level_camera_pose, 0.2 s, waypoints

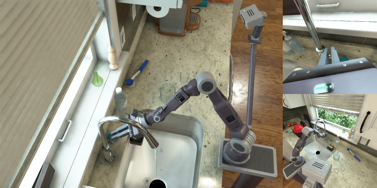R -170 1135 616, -84 52 -11, -19 -9 98, 12. Camera 1288, -3 80 60, 100 4 0
R458784404416552489481491598012

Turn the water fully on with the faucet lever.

R462787403404527492486478596000
